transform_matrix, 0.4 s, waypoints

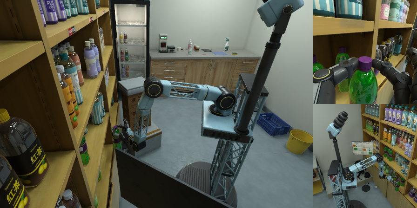R 840 124 898, 88 -47 0, -47 -88 -1, 23, tips 0 -24 175, 30 94 176, 0 22 178, -30 95 177. Base. Camera 274 1145 1832, 19 -83 -52, -97 -24 3
matrix: -0.002 -0.473 0.881 0.840 -0.007 -0.881 -0.473 0.124 1.000 -0.007 -0.001 0.898; gripper: 0.023; thumb: 0.000 -0.024 0.175; index: 0.030 0.094 0.176; middle: 0.000 0.022 0.178; ring: -0.030 0.095 0.177
base: 0.000 0.000 0.000

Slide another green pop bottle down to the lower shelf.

matrix: -0.002 -0.488 0.873 0.913 -0.004 -0.873 -0.488 0.120 1.000 -0.004 0.000 0.881; gripper: 0.008; thumb: 0.000 0.000 0.165; middle: 0.000 -0.015 0.159; ring: -0.030 0.095 0.176
